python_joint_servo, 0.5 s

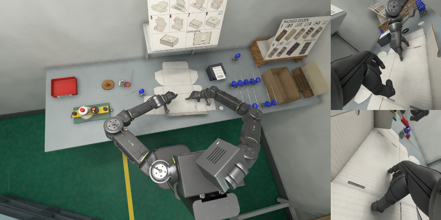R joints 58 45 -78 89 89 -47 -38, 513 -142 10, -1 -3 -100, 32 95 -3, 59, tips 13 -8 102, 13 91 103, 5 37 62, -8 34 56, -18 32 50. L joints 82 44 -102 108 70 -27 17, 498 39 112, 5 -21 -98, -55 81 -20, 19, tips 13 -17 91, 14 -61 91, 5 -36 62, -9 -34 55, -18 -33 50. Torso joints 823. Base. Camera 142 246 1133, 27 -14 -95, -16 -98 9
right.servo_j([1.005, 0.792, -1.369, 1.550, 1.552, -0.827, -0.662])
right.gripper.move(0.059)
right.move_thumb(0.013, -0.008, 0.102)
right.move_index(0.013, 0.091, 0.103)
right.move_middle(0.005, 0.037, 0.062)
right.move_ring(-0.008, 0.034, 0.056)
right.move_little(-0.018, 0.032, 0.050)
left.servo_j([1.433, 0.774, -1.785, 1.887, 1.219, -0.464, 0.300])
left.gripper.move(0.019)
left.move_thumb(0.013, -0.017, 0.091)
left.move_index(0.014, -0.061, 0.091)
left.move_middle(0.005, -0.036, 0.062)
left.move_ring(-0.009, -0.034, 0.055)
left.move_little(-0.018, -0.033, 0.050)
torso.move(0.823)
base.move(0.000, 0.000, 0.000)

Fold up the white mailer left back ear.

right.servo_j([0.997, 0.778, -1.377, 1.525, 1.553, -0.830, -0.684])
right.gripper.move(0.056)
right.move_thumb(0.008, -0.006, 0.102)
right.move_index(0.016, 0.092, 0.102)
right.move_middle(0.006, 0.036, 0.062)
right.move_little(-0.017, 0.032, 0.050)
left.servo_j([1.381, 0.721, -1.717, 1.445, 1.756, -0.481, -0.522])
left.gripper.move(0.018)
left.move_little(-0.017, -0.033, 0.050)
torso.move(0.822)
